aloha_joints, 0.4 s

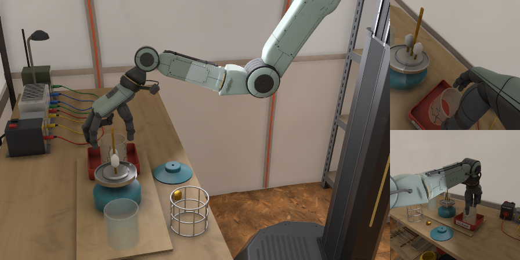R joints -6 22 84 14 -71 -22, 702 126 105, 0 0 -100, 89 46 0, 90, tips 19 1 149, 31 110 150, 8 111 150, -13 48 79. Torso joints 655. Base. Camera 406 1183 698, 4 -89 -46, -100 -6 2
[-0.100, 0.378, 1.473, 0.236, -1.246, -0.382, 0.78, 0.019, 0.001, 0.149, 0.031, 0.110, 0.150, 0.008, 0.111, 0.150, -0.013, 0.048, 0.079, 0.655, 0.000, 0.000, 0.000]

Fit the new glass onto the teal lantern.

[-0.152, 0.412, 1.623, 0.196, -1.418, -0.293, 0.78, 0.019, 0.001, 0.149, 0.031, 0.110, 0.150, 0.008, 0.111, 0.150, -0.013, 0.048, 0.080, 0.655, 0.000, 0.000, 0.000]
